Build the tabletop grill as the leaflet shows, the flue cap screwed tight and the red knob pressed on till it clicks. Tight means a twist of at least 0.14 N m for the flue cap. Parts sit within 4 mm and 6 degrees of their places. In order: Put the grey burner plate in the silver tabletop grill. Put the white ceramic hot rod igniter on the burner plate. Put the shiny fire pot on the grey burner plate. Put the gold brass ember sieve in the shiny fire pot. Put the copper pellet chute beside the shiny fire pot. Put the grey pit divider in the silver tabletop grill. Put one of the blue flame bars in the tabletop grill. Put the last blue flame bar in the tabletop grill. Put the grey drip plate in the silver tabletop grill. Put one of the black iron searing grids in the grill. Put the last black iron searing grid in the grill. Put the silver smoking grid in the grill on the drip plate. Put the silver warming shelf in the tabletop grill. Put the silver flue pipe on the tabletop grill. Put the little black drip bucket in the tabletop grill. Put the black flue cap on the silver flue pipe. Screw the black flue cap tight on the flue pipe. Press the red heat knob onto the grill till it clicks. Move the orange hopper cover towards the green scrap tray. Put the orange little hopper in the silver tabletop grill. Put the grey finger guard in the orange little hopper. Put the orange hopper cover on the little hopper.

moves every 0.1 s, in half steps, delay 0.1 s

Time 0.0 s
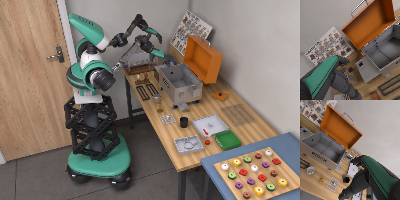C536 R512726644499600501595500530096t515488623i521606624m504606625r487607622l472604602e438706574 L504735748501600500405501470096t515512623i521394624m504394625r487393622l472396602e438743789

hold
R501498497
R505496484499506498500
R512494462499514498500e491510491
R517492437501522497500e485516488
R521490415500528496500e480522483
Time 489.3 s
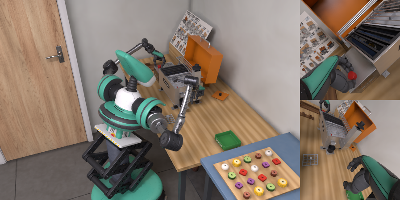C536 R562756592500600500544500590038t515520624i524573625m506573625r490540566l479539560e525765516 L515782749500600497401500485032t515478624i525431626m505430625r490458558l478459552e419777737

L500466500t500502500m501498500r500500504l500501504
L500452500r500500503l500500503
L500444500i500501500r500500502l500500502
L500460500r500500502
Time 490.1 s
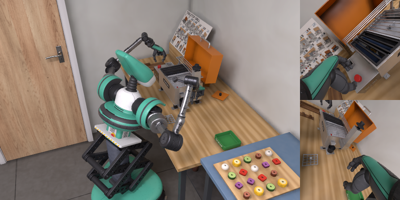C536 R562756593500600500544500590038t515520624i524573625m506573625r490540566l479539560e525765516 L515770749500600497401500485041t515481624i524426626m507425625r490460565l479460559e424772737

Ll500501501
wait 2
R501500502
R509498504504502498500
R521496509506504495500
R539492518509508491500
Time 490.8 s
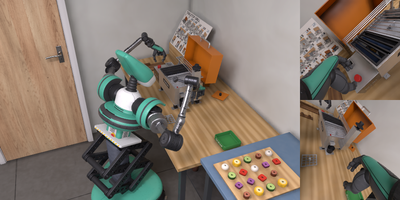C536 R564756593500600501545499590038t515520624i524573625m506573625r490540566l479539560e525765516 L515770749500600497401500485041t515481624i524426626m507425625r490460566l478461560e424772737

R554490526514510488500
R571488533518514484500
R587484536521516480500
R600480540525518475500
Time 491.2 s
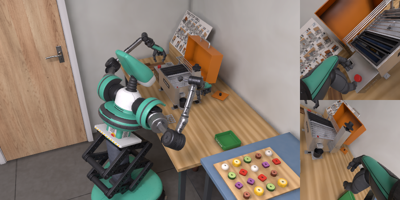C536 R579753600512598513552483584038t515520624i524573625m506573625r490540566l479539560e530764518 L515770749500600497401500485041t515481624i524426626m507425625r490460566l478461560e424772737

R610478542527518470500
R618474544529518465500
R623470544529516460500
R623470544528514454500
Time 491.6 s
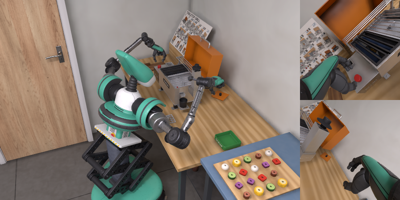C536 R604748610536589529554455571038t515520624i524573625m506573625r490540566l479539560e537765521 L515770749500600497401500485041t515481624i524426626m507425625r490460566l478461560e424772737

R616468545528510449500
R607470548526504446500
R593474553523498445500
R574482558518492443500
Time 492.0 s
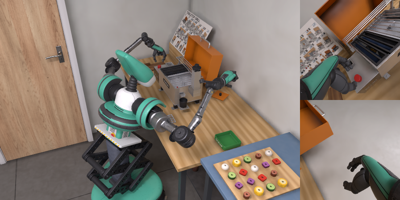C536 R625742620561568540539430560038t515520624i524573625m506573625r490540566l479539560e542766524 L515770749500600497401500485041t515481624i524426626m507425625r490460566l478461560e424772737

R554490564514486441500
R534500565506480438500
R521510561497478434500
R510520553486478431500
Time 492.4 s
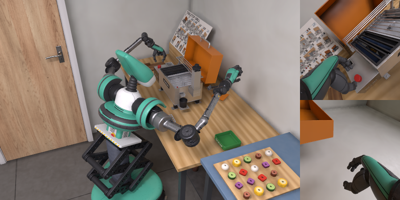C536 R636740633578536552500418557038t515520624i524573625m506573625r490540566l479539560e550770529 L515770749500600497401500485041t515481624i524426626m507425625r490460566l478461560e424772737

R499532550480478432500
R490550550474476437500
R480564551471474441500
R474580550468472447500
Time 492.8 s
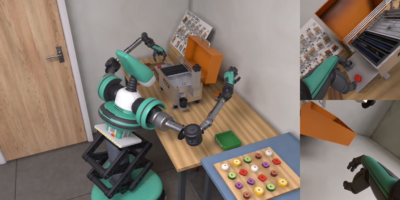C536 R634749646576504564449442564038t515520624i524573625m506573625r490540566l479539560e557774536 L515770749500600497401500485041t515481624i524426626m507425625r490460566l478461560e424772737

R469588544467470454500
R465594537466470461500
R466596529467470468500
R470590520470472473500e515510515
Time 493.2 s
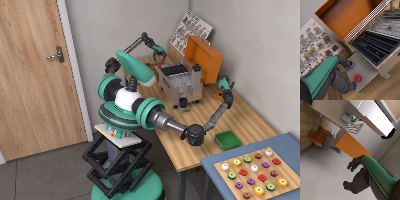C536 R627765654563499577426472561038t515520624i524573625m506573625r490540566l479539560e560777539 L515770749500600497401500485041t515481624i524426626m507425625r490460566l478461560e424772737

R473582514473476478500
R478566509477480483500
R482558505480484488500 L497498499
R488538502486488491500
